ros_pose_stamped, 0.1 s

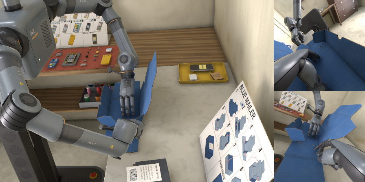R 469 -192 837, -19 20 -96, 34 93 13, 0, tips 35 77 94, 30 110 120, 6 40 65, -13 37 59. L 423 50 817, -1 -3 -100, -7 100 -3, 96, tips 17 8 123, 29 -106 123, 6 -107 125, -18 -107 121. Base. Camera 660 -1117 1686, -13 82 -55, 99 9 -10
right_pose: {position: {x: 0.4691, y: -0.1922, z: 0.8365}, orientation: {x: -0.166, y: -0.976, z: -0.085, w: 0.110}}
right_gripper: {position: 0.0000}
right_thumb: {thumb_x: 0.0353, thumb_y: 0.0774, thumb_z: 0.0944}
right_index: {index_x: 0.0295, index_y: 0.1098, index_z: 0.1203}
right_middle: {middle_x: 0.0056, middle_y: 0.0403, middle_z: 0.0651}
right_ring: {ring_x: -0.0130, ring_y: 0.0373, ring_z: 0.0594}
left_pose: {position: {x: 0.4227, y: 0.0499, z: 0.8173}, orientation: {x: 0.034, y: -0.999, z: 0.013, w: 0.006}}
left_gripper: {position: 0.0960}
left_thumb: {thumb_x: 0.0172, thumb_y: 0.0081, thumb_z: 0.1227}
left_index: {index_x: 0.0291, index_y: -0.1060, index_z: 0.1235}
left_middle: {middle_x: 0.0056, middle_y: -0.1069, middle_z: 0.1249}
left_ring: {ring_x: -0.0180, ring_y: -0.1075, ring_z: 0.1208}
base: {forward: 0.0000, left: 0.0000, turn_left: 0.000}

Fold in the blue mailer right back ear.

right_pose: {position: {x: 0.4423, y: -0.1758, z: 0.8421}, orientation: {x: -0.226, y: -0.969, z: -0.067, w: 0.074}}
right_thumb: {thumb_x: 0.0353, thumb_y: 0.0773, thumb_z: 0.0944}
right_index: {index_x: 0.0295, index_y: 0.1098, index_z: 0.1213}
right_middle: {middle_x: 0.0056, middle_y: 0.0399, middle_z: 0.0657}
right_ring: {ring_x: -0.0128, ring_y: 0.0373, ring_z: 0.0593}
left_pose: {position: {x: 0.4208, y: 0.0526, z: 0.8106}, orientation: {x: 0.032, y: -0.999, z: 0.002, w: 0.012}}
left_gripper: {position: 0.0943}
left_thumb: {thumb_x: 0.0168, thumb_y: 0.0066, thumb_z: 0.1231}
left_index: {index_x: 0.0292, index_y: -0.1058, index_z: 0.1236}
left_middle: {middle_x: 0.0056, middle_y: -0.1019, middle_z: 0.1264}
left_ring: {ring_x: -0.0181, ring_y: -0.1073, ring_z: 0.1209}
